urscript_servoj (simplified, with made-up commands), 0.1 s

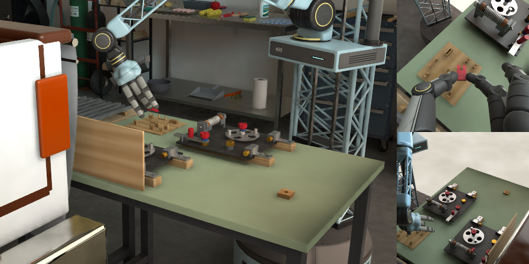R joints 7 64 -23 72 29 84 -93, 719 -175 100, -43 35 -83, 56 83 6, 16, tips 0 -23 176, 30 94 176, 0 17 178, -30 94 176. Torso joints 572. Base. Camera 1833 1552 674, -59 -75 -32, -79 61 2
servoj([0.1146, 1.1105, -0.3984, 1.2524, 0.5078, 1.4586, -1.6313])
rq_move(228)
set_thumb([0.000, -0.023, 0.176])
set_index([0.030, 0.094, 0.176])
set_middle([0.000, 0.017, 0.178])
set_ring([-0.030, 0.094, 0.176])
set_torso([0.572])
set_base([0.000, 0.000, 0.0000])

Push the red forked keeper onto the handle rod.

servoj([0.0342, 1.0005, -0.4079, 1.4152, 0.4700, 1.2827, -1.7026])
rq_move(253)
set_thumb([0.000, -0.012, 0.172])
set_index([0.030, 0.095, 0.176])
set_middle([0.000, 0.000, 0.171])
set_base([0.000, 0.000, -0.0001])
